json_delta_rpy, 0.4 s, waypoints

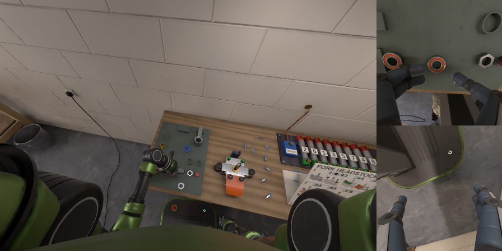R 32 -206 538, 8 -3 -100, 95 -29 9, 126, tips 0 -75 146, 12 74 147, -12 74 147. L 310 118 870, -1 -1 -100, -12 -99 1, 48, tips 0 33 130, 12 -32 131, -12 -32 131. Base. Camera 100 6 1727, 53 4 -84, 8 -100 0

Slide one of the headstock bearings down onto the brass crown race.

{"right": {"position": {"x": 0.1, "y": -0.3, "z": -0.1}, "rotation": {"roll": 0.1, "pitch": 0.0, "yaw": 0.0}, "thumb": {"thumb_x": 0.0, "thumb_y": 0.1, "thumb_z": 0.0}}, "left": {"position": {"x": 1.9, "y": 4.3, "z": -43.0}, "rotation": {"roll": 0.5, "pitch": -0.5, "yaw": 0.0}, "thumb": {"thumb_x": 0.0, "thumb_y": 0.0, "thumb_z": 0.1}, "index": {"index_x": 0.0, "index_y": -0.9, "index_z": -0.1}, "middle": {"middle_x": 0.0, "middle_y": -0.4, "middle_z": -0.1}}, "base": {"forward": 0.0, "left": -0.1, "turn_left": 0.0}}
